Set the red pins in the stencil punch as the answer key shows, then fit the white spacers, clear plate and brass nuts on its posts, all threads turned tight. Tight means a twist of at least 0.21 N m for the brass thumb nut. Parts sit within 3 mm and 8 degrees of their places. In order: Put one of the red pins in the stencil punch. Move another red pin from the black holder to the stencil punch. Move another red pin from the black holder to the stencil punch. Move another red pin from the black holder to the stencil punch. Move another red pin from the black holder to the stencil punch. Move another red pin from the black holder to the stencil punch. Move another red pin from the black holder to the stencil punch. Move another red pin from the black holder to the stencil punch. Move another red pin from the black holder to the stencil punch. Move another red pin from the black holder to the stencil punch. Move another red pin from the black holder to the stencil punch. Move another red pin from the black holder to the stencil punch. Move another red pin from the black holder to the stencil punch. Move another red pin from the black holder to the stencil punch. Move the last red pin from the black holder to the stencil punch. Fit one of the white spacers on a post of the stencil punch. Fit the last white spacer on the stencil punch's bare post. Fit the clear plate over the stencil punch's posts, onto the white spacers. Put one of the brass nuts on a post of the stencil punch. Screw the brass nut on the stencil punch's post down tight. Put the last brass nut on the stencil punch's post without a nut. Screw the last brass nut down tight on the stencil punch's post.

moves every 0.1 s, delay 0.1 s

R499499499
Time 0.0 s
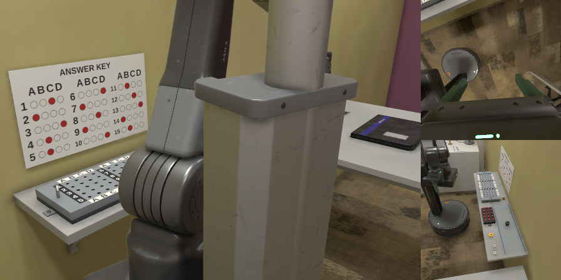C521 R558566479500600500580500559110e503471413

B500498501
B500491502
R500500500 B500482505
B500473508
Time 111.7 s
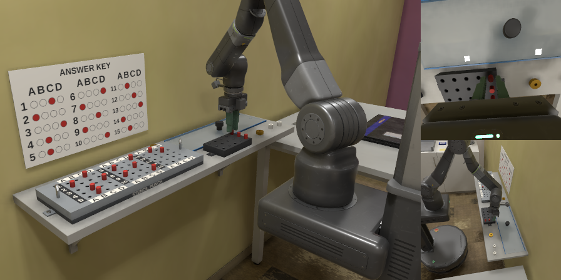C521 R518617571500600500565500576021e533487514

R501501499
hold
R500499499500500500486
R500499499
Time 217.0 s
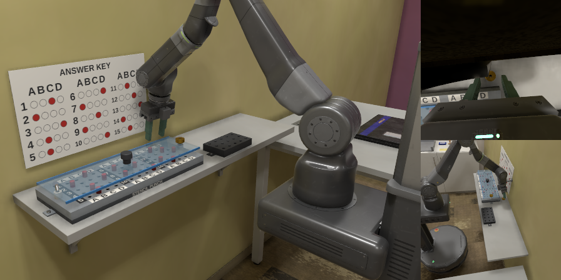C521 R451616548483598514565500576047e506491494

hold
hold
R501508499
R501517499
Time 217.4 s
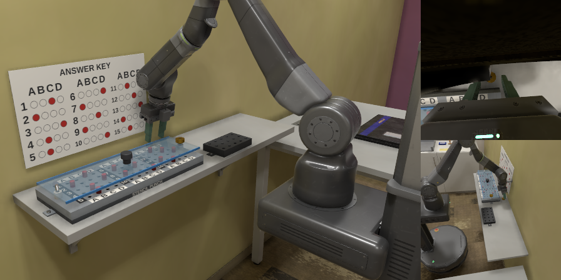C521 R451616548483598514565500576047e505492494

R500519499
R500513499
R501507499
hold
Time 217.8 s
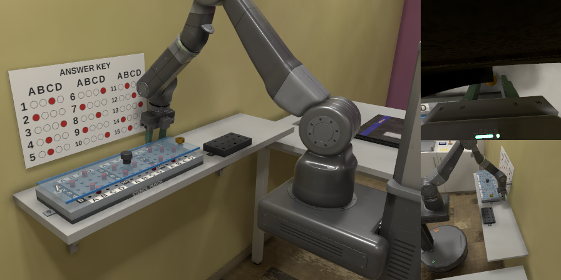C521 R451623548483598514565500576047e502496496

hold
R501499500500500500469
hold
hold
hold
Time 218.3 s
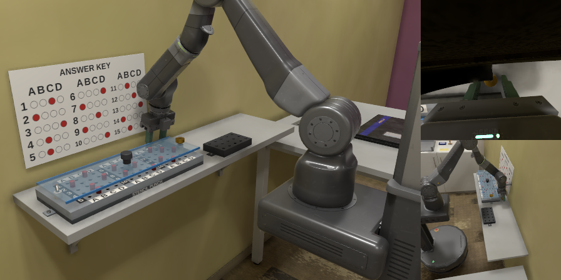C521 R451624548483598514565500576037e502496496

hold
hold
R501498499
R501491499
R499481497500499500500
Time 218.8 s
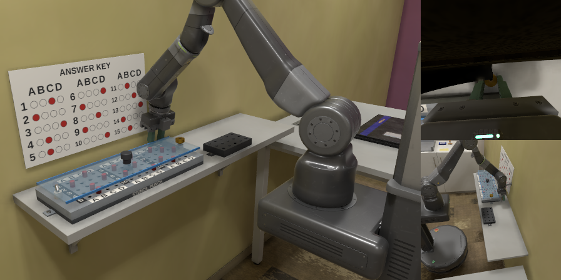C521 R451624548483598514565500576029e502496496

R495469487500496500500
R491463475500494500500
R485466463500491500500
R481474455500489500500
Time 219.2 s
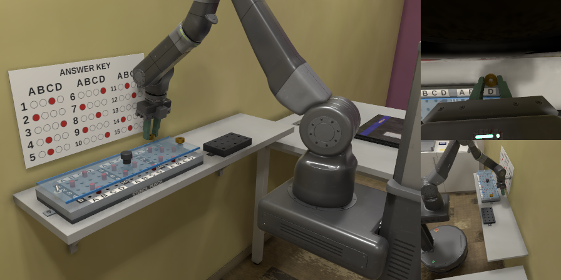C521 R448611541482598513560500580029e506489490

R479483450500488500500
R479488448500488500500
R479493447500488500500
R479495447500488500500
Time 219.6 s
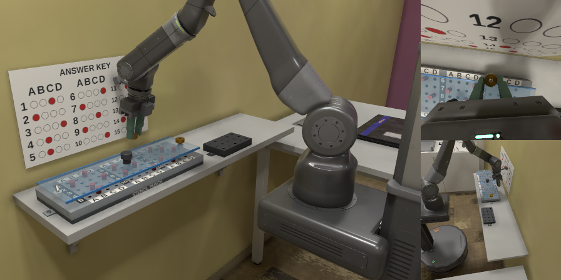C521 R438604520481598510545499589029e507485479

R479497448499488500500
R478498448499488501500
R478499447500488501500
R479499447500487500500
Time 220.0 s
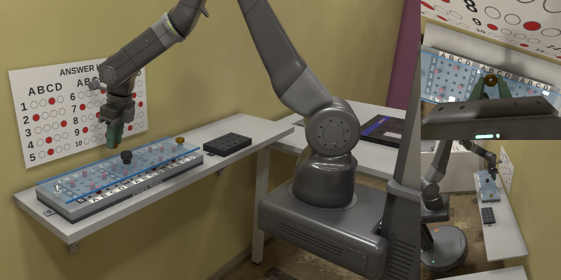C521 R428603497479598506529500596029e505485468

R480499447500487500500
R479500448499488500500
R479499448499488500500
R479499448499488500500
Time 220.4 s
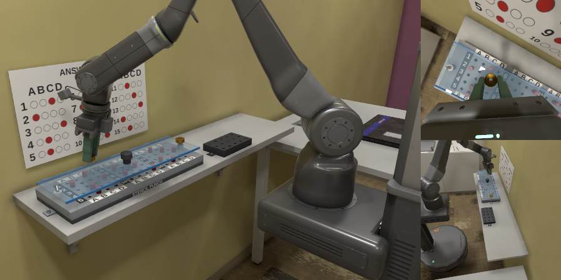C521 R418604475479598503511500599029e501487458

R480500449500490501500
R482501452500492501500
R487503464
R492504477
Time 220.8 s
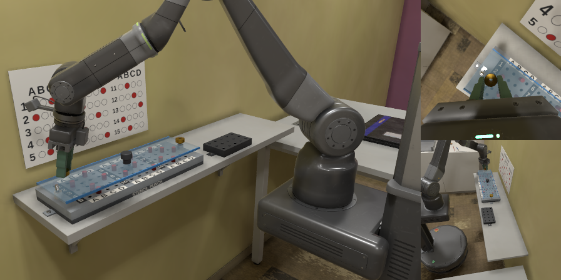C521 R408604454478598500497499600029e496491448

R497503490
hold
hold
hold
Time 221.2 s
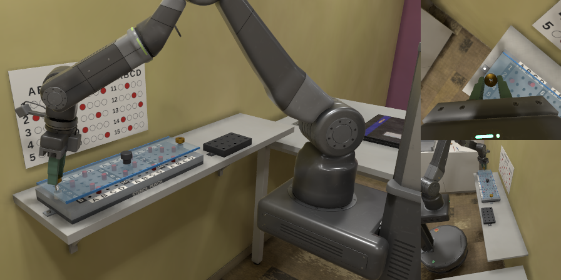C521 R407606450478598499497500600029e494494445

R501499501500499500500
hold
R501499500500500500500
R502500500
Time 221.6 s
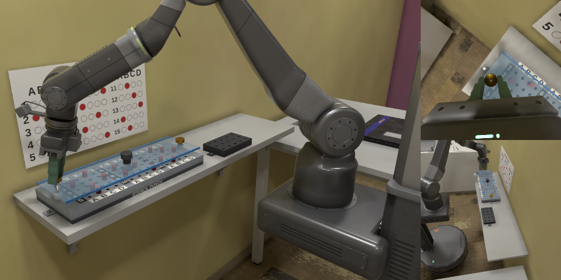C521 R407606450478598499496500600029e494494446

R502502500
R502503501
R502504501
R501505500
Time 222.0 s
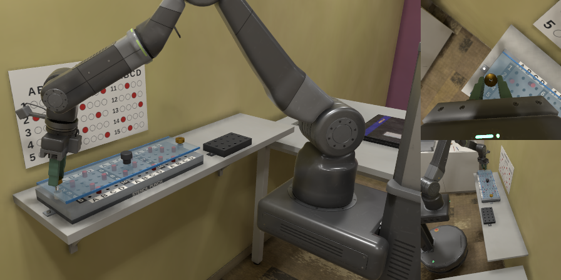C521 R407607450478598499496500600029e494494446

R501505500
R501504500
hold
hold
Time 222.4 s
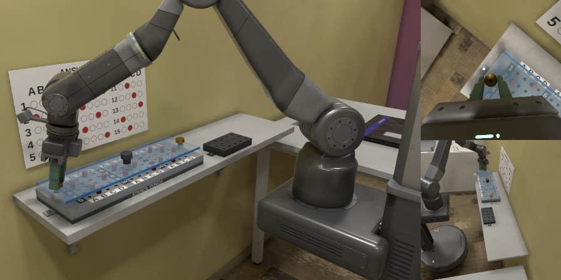C521 R407609450478598499496500600029e493495445

R501500500500500500510
hold
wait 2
R501499500500500499500
R502499500500500493500
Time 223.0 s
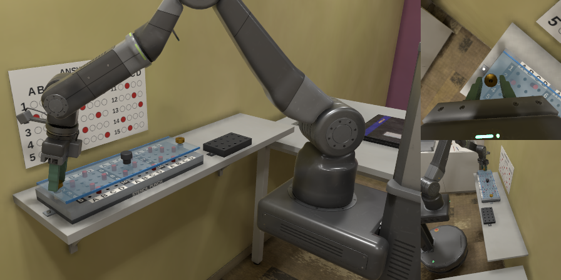C521 R407610450479598499496500600039e493495445

R502499500501500488500
R501499500501500486500
R501500500501500487500
R501499501500500492500
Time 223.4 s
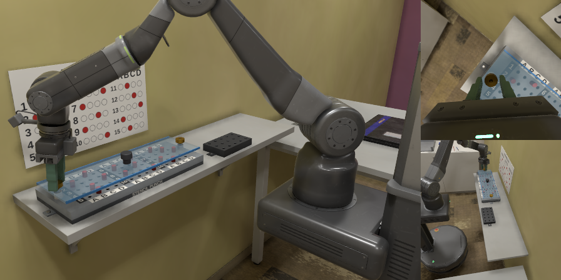C521 R407609450493600500496500600039e488500445

hold
R502499500
R502499500500500500477
hold
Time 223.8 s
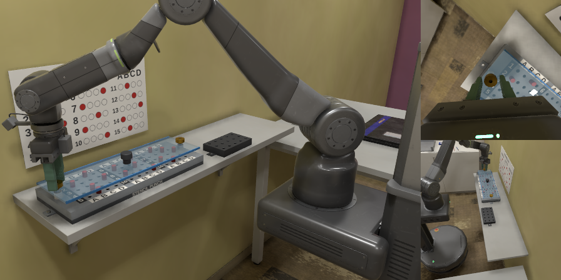C521 R407610450500600500496500600039e486502445

R501499500
hold
hold
hold
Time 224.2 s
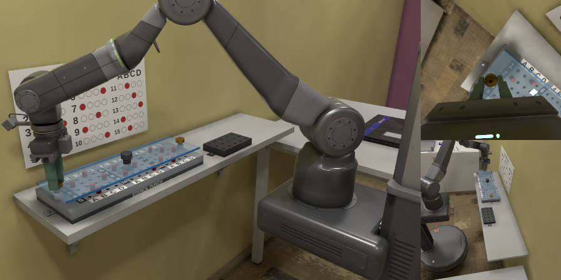C521 R407610450500600500496500600029e486502445

R501499500500506500500
R501499500500526500500
R501499500500545501500
R501499500500553500500
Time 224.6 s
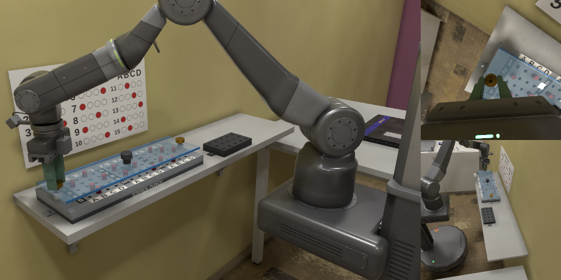C521 R407610450500600500521500598029e486503445

R501499500500554500500
R501499500500554500500
R501499500501554500500
R501499500501554500500
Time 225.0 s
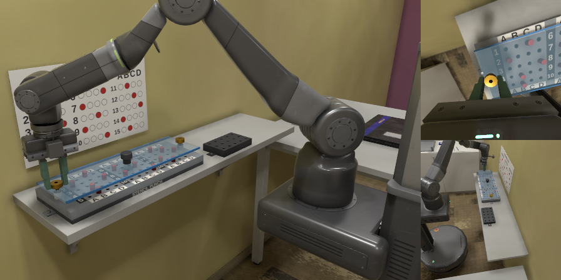C521 R407610450500600500584500554029e486502445

R501499501500554500500
R501499501500554500500
R502499501500554500500
R502499500500554500500
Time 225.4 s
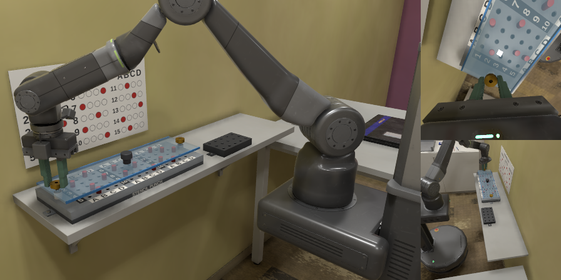C521 R407610450500600500597500477029e486502445

R502499500500554500500
R502499500500554500500
R502499500500548500510
R502499500500528500509
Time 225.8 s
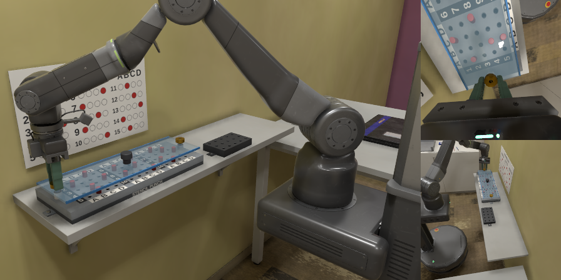C521 R407610450500600500553500415029e486502445

hold
hold
R501499500500493500500
R501499500500473500500
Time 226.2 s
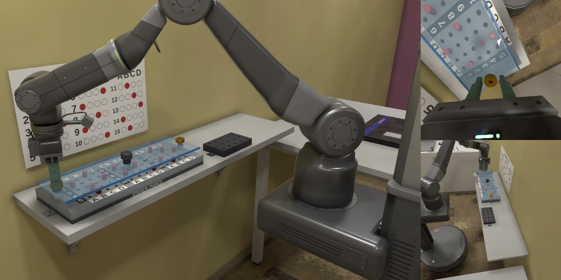C521 R407610450500600500540500408038e486502445

R501499500500454500500
R501499500500445500500
R501499501500444500500
R502499501500444500500
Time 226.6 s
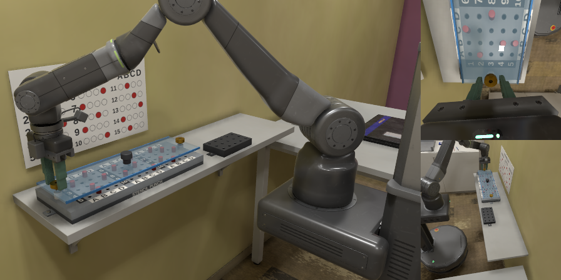C521 R407610450500600500588500452038e486503445

R502499500500444500500
R501499500500444500500
R501499500500444500500
R501499500500444500500
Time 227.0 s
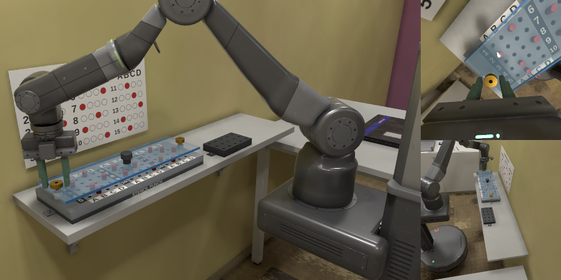C521 R407610450500600500595500532038e486502445

R501499500500444500500
R501499500500444500500
R502499500500444500500
R502499500500444500500
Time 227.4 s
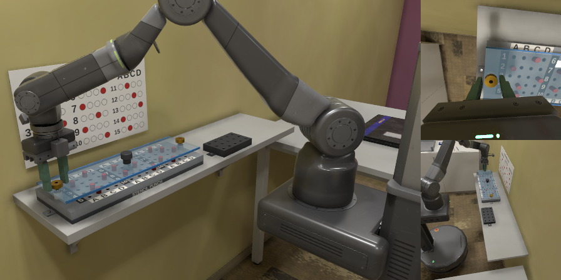C521 R407610450500600500541500591038e486503445

R501499500500444500500
R501499500500444500500
R501499500500444500500
R502498500500445500500
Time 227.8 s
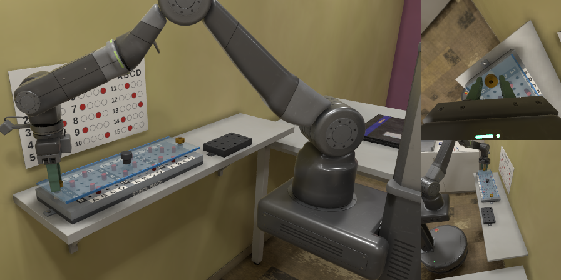C521 R407610450500600500461500592038e486503445

R502499500500445500500
R501499501500444500500
R501499501500444500500
R501499500500444500500
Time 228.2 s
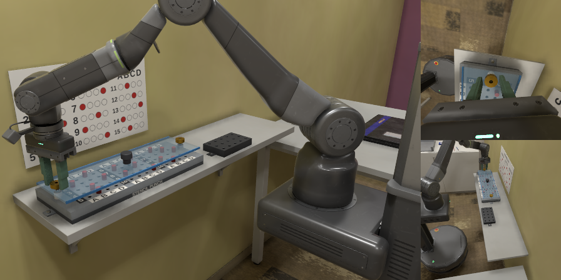C521 R407610450500600500406500534038e486503445

R502499500500444500500
R501499500500444500500
R501499500500444501500
R501499500500444500500
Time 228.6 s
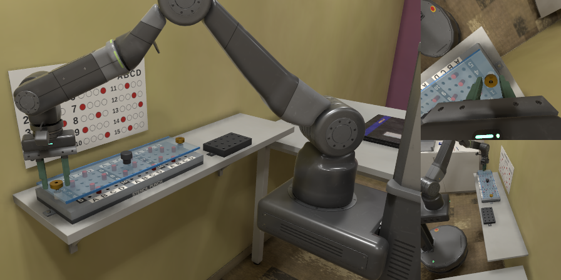C521 R407610450500600500411500455038e486503445

R502498500500444500500
R501499500500444500500
R501499500500451500500
R501499500500471500500
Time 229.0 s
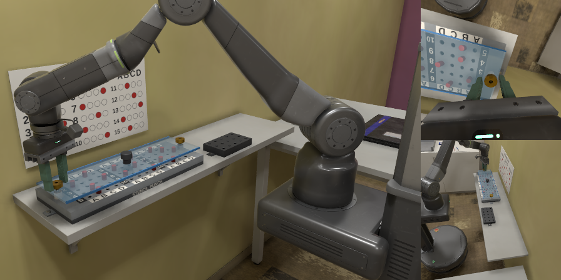C521 R407610450500600500472500404038e486503445

hold
hold
R502499500499501500478
hold
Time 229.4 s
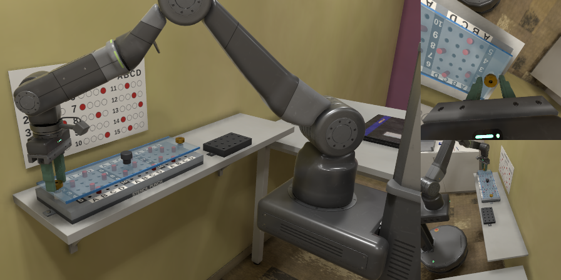C521 R407610450500600500488500401038e486503445

R501499501500500500500
hold
hold
hold
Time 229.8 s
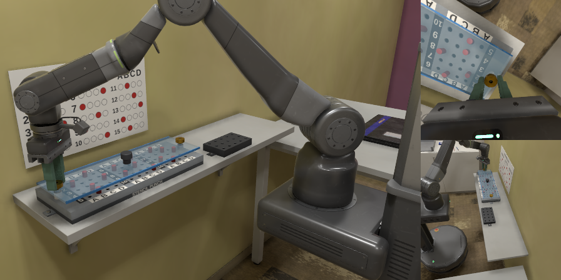C521 R407610450500600500488500401029e486503445

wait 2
R502499500500523501500
R502499500500546501500
R502499500500555500500
R502499500500556500500
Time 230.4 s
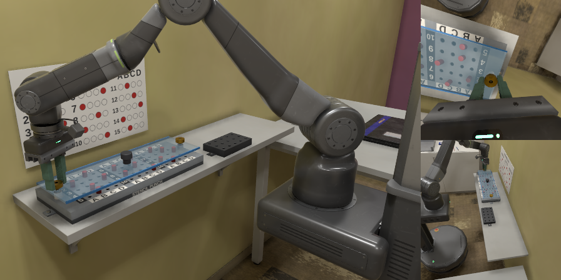C521 R407610450500600500457500410028e486502445

R502499500500556500500
R502499500500556500500
R502499500500556500500
R502499500500556500500
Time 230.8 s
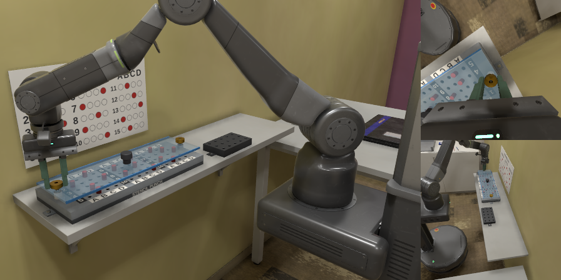C521 R407610450500600500405500470028e486502445

R502499500500556500500
R501499500500556500500
R501499500500556500500
R501499500500556500500
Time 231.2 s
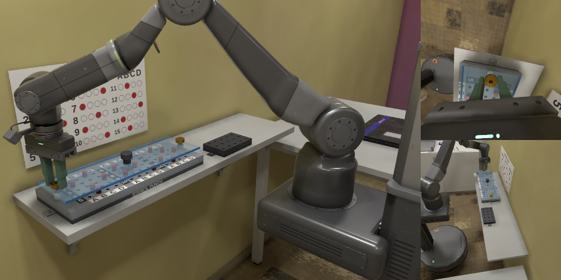C521 R407610450500600500413500550028e486503445

R501499500500556500500
R501499500500556500500
R502499500500556500500
R502499500500556500500
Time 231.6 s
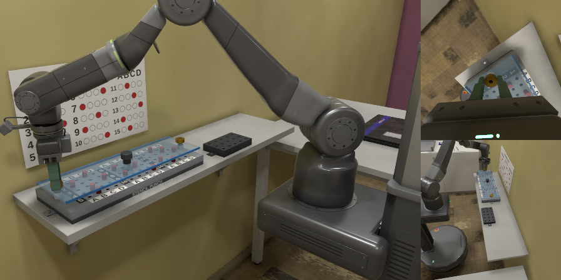C521 R407610450500600500477500597028e486503445

R502499500500556500500
R502499500500556500500
R501499500500556500500
R501499500500556500500
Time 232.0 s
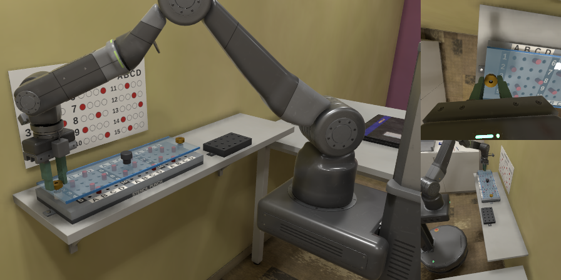C521 R407610450500600500556500583028e486503445

R502499500500556500500
R502499500500556500500
R502499500500556500500
R502499500500556500500
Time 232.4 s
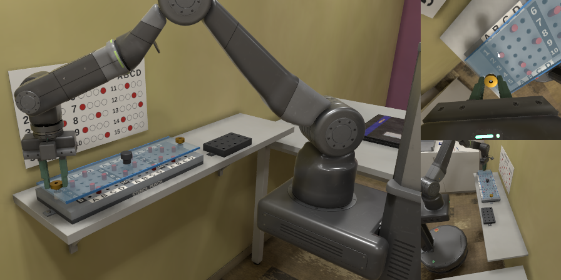C521 R407610450500600500599500515028e486503445

R502499500500556500500
R502499500500556500500
R502499500500556500500
R502499500500552500510
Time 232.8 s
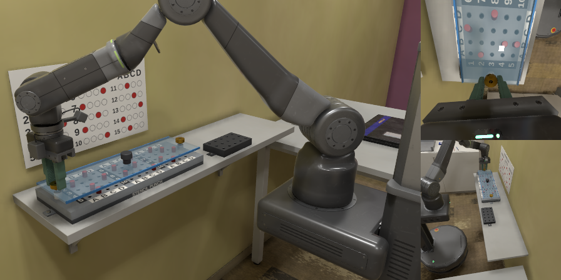C521 R407610450500600500578500438028e486502445

R502499500500533500500
hold
R502499500500502500500
hold
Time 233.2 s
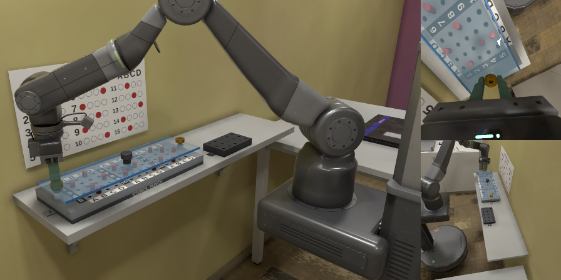C521 R407610450500600500539500408028e486502445

hold
hold
hold
R501499500500496500500
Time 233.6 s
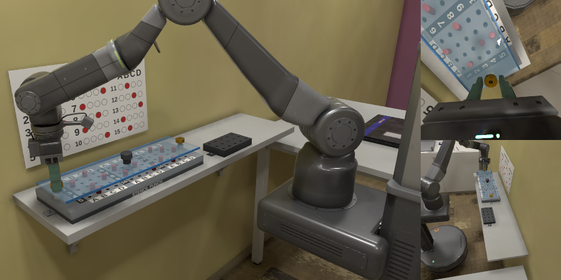C521 R407610450500600500539500408038e486502445

R501499500500477500500
R501499500500456500500
R501499500500446500500
R501499500500444500500
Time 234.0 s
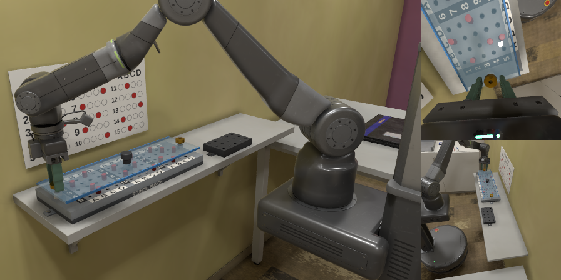C521 R407610450500600500566500425038e486503445

R501499500500444500500
R501498500500444500500
R501499501500444500500
R501499501500444500500
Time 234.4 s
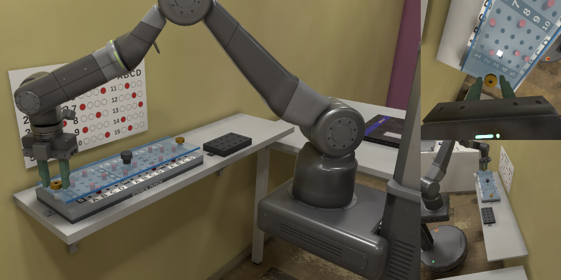C521 R407610450500600500600500498038e486503445

R502499500500444500500
R502498500500444500500
R501499500500444500500
R501499500500445500500
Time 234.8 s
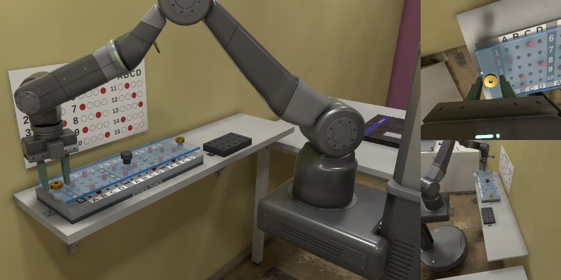C521 R407610450500600500570500572038e486503445

R501499500500445500500
R502499500500444500500
R501499500500444500500
R501499500500444500500
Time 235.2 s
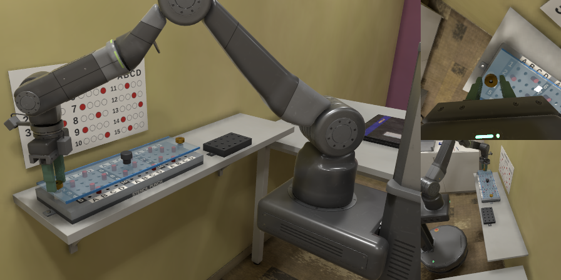C521 R407610450500600500495500600038e486503445

R501499500500444500500
R502499500500444500500
R502499500500444500500
R501499500500444500500
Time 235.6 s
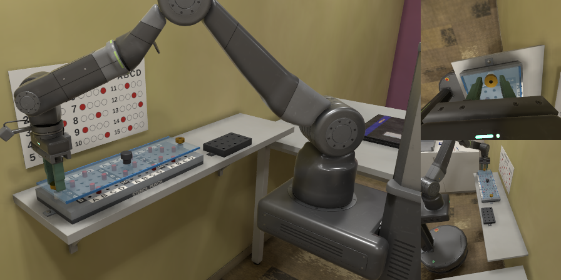C521 R407610450500600500424500564038e486503445

R501499501500444500500
R501499501500444500500
R502498500500444500500
R501498500500444500500
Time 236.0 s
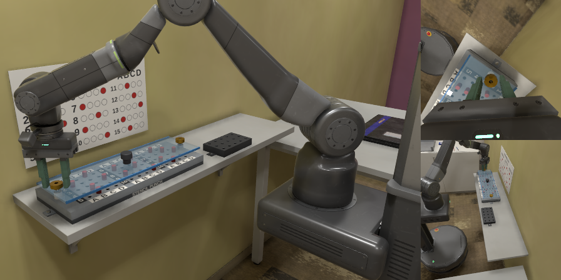C521 R407610450500600500401500488038e486503445

R501499500500444500500
R501500500500444500500
R502499500499444500500
R502499500499448500500
